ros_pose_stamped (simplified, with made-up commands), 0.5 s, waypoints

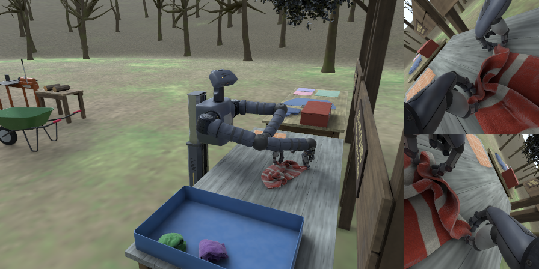R 628 112 818, 24 6 -97, -38 93 -3, 15, tips 15 33 125, 23 66 126, 6 59 125, -10 40 66, -21 40 59. L 442 92 820, 3 4 -100, -50 -86 -5, 21, tips 15 -27 125, 23 -63 125, 6 -62 126, -9 -40 66, -21 -39 59. Base. Camera 761 -1570 1616, -44 83 -34, 89 46 -2
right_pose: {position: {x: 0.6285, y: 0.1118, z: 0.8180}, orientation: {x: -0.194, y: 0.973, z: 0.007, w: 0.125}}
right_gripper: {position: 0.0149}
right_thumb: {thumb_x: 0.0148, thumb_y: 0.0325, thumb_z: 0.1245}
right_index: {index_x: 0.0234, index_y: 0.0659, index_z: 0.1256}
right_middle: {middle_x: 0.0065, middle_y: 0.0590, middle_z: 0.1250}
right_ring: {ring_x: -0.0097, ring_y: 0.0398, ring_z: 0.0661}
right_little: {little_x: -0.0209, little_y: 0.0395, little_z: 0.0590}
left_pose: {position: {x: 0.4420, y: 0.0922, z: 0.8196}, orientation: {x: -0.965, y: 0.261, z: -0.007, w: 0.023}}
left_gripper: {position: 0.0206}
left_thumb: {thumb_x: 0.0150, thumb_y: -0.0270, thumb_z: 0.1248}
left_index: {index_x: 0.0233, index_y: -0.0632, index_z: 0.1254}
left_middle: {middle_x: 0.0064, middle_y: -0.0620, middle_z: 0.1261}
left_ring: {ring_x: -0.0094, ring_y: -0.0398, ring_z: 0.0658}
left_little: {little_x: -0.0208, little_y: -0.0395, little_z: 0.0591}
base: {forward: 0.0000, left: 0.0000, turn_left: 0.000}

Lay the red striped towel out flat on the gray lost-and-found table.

right_pose: {position: {x: 0.6277, y: 0.1150, z: 0.8159}, orientation: {x: -0.194, y: 0.973, z: 0.004, w: 0.124}}
right_gripper: {position: 0.0001}
right_thumb: {thumb_x: 0.0147, thumb_y: 0.0417, thumb_z: 0.1247}
right_index: {index_x: 0.0235, index_y: 0.0555, index_z: 0.1259}
right_middle: {middle_x: 0.0065, middle_y: 0.0495, middle_z: 0.1252}
right_ring: {ring_x: -0.0105, ring_y: 0.0398, ring_z: 0.0657}
right_little: {little_x: -0.0206, little_y: 0.0395, little_z: 0.0590}
left_pose: {position: {x: 0.4454, y: 0.0977, z: 0.8175}, orientation: {x: -0.965, y: 0.261, z: -0.005, w: 0.022}}
left_gripper: {position: 0.0000}
left_thumb: {thumb_x: 0.0151, thumb_y: -0.0362, thumb_z: 0.1242}
left_index: {index_x: 0.0235, index_y: -0.0532, index_z: 0.1256}
left_middle: {middle_x: 0.0066, middle_y: -0.0538, middle_z: 0.1252}
left_ring: {ring_x: -0.0095, ring_y: -0.0397, ring_z: 0.0658}
left_little: {little_x: -0.0206, little_y: -0.0395, little_z: 0.0591}
